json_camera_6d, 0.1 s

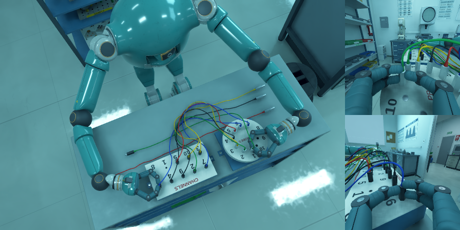R -47 276 1022, 100 7 -1, -7 89 -45, 4, tips 0 -12 130, 12 8 130, -12 11 131. L 311 134 1023, -85 52 -4, -49 -77 40, 4, tips 0 12 130, 12 -7 130, -12 -12 132. Base. Camera 1121, -7 -37 -93
{"right": {"position": [-0.047, 0.276, 1.022], "rotation": [0.023, -0.453, -0.891, -0.068, 0.889, -0.453], "gripper": 0.004, "thumb": [0.000, -0.012, 0.130], "index": [0.012, 0.008, 0.130], "middle": [-0.012, 0.011, 0.131]}, "left": {"position": [0.311, 0.134, 1.023], "rotation": [-0.176, -0.364, -0.914, -0.494, -0.771, 0.402], "gripper": 0.004, "thumb": [0.000, 0.012, 0.130], "index": [0.012, -0.007, 0.130], "middle": [-0.012, -0.012, 0.132]}, "base": [0.000, 0.000, 0.000]}

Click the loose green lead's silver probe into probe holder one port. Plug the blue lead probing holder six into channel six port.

{"right": {"position": [-0.047, 0.276, 1.022], "rotation": [0.021, -0.453, -0.891, -0.068, 0.889, -0.453], "gripper": 0.002, "thumb": [0.000, -0.012, 0.128], "index": [0.012, 0.012, 0.130], "middle": [-0.012, 0.011, 0.129]}, "left": {"position": [0.310, 0.134, 1.023], "rotation": [-0.176, -0.365, -0.914, -0.493, -0.771, 0.403], "gripper": 0.000, "thumb": [0.000, 0.011, 0.127], "index": [0.012, -0.010, 0.129], "middle": [-0.012, -0.010, 0.129]}, "base": [0.000, 0.000, 0.000]}
